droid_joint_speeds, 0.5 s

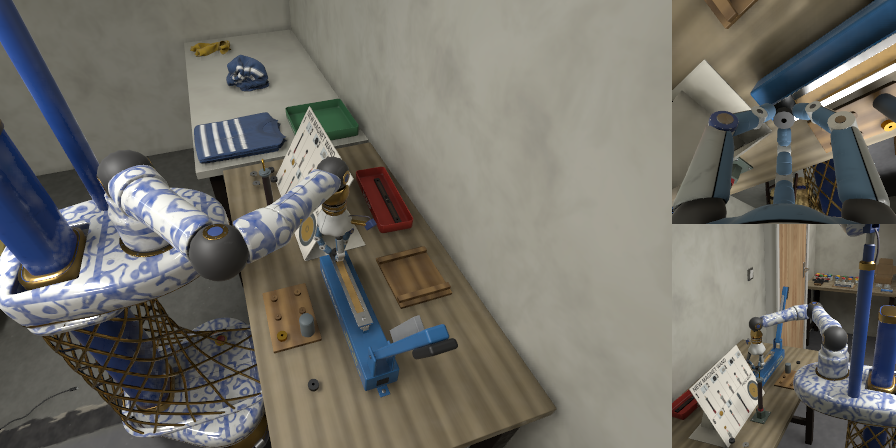R joints 66 88 84 110 -91 84 -164, 488 -99 867, 1 -1 -100, -89 -46 0, 24, tips 0 -20 147, 17 10 146, -17 10 147. Torso joints 585. Base. Camera 294 -781 1642, 20 70 -69, 95 -30 -2

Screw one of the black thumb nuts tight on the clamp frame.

[0.01, 0.01, 0.00, 0.00, 0.00, 0.00, 1.48, 0.96, 0.000, 0.015, -0.007, -0.021, -0.009, -0.009, 0.018, -0.012, -0.010, 0.002, 0.000, 0.000, 0.000]
